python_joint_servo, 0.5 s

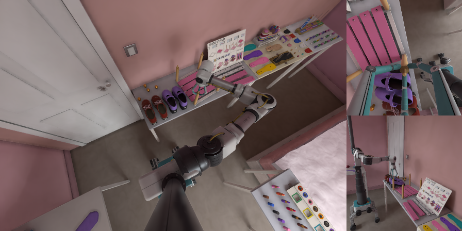R joints 60 82 -66 117 83 -87 -102, 451 -461 206, 0 0 -100, -74 68 0, 21, tips 0 -17 199, 15 8 199, -14 10 199. Torso joints 430. Base. Camera 32 -36 1169, 32 -15 -93, -44 -90 0
arm.servo_j([1.043, 1.424, -1.150, 2.049, 1.449, -1.510, -1.784])
arm.gripper.move(0.021)
arm.move_thumb(0.000, -0.017, 0.199)
arm.move_index(0.015, 0.008, 0.199)
arm.move_middle(-0.014, 0.010, 0.199)
torso.move(0.430)
base.move(0.000, 0.000, 0.000)

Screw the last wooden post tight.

arm.servo_j([1.008, 1.424, -1.111, 2.050, 1.448, -1.513, -0.565])
arm.gripper.move(0.006)
arm.move_thumb(0.000, -0.005, 0.195)
arm.move_index(-0.002, 0.000, 0.193)
arm.move_middle(0.000, -0.001, 0.193)
